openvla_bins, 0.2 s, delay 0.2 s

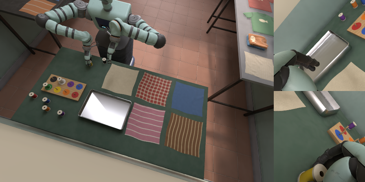R -393 -240 1114, -8 42 91, -12 90 -42, 24, tips 13 20 104, 18 57 105, 3 58 105. L -172 -235 911, -8 42 91, 26 -87 42, 81, tips 13 10 103, 18 -89 104, 3 -89 105. Base. Camera 1754, 8 -42 -91

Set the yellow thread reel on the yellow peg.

128 125 119 128 128 128 29 128 128 128 128 128 128 128 128 128 128 128 128 128 128 128 255 128 128 128 128 128 128 128 128 128 128 128 128
